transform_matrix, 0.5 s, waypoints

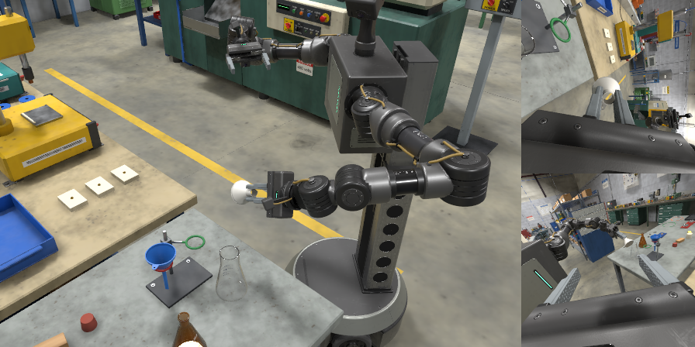R 413 11 384, -21 97 -16, 98 20 -2, 105. L 415 485 243, 71 -58 -39, -5 -60 80, 20. Camera 412 1394 955, -2 -81 -58, -100 2 0
right matrix: -0.009 0.979 -0.205 0.413 0.159 0.204 0.966 0.011 0.987 -0.024 -0.158 0.384; gripper: 0.105
left matrix: 0.699 -0.045 0.713 0.415 0.554 -0.595 -0.581 0.485 0.451 0.802 -0.391 0.243; gripper: 0.020

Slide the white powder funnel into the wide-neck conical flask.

right matrix: 0.244 0.959 -0.142 0.419 -0.127 0.177 0.976 0.125 0.962 -0.220 0.165 0.297; gripper: 0.101
left matrix: 0.681 -0.426 0.596 0.412 0.490 -0.340 -0.803 0.376 0.545 0.838 -0.023 0.254; gripper: 0.014
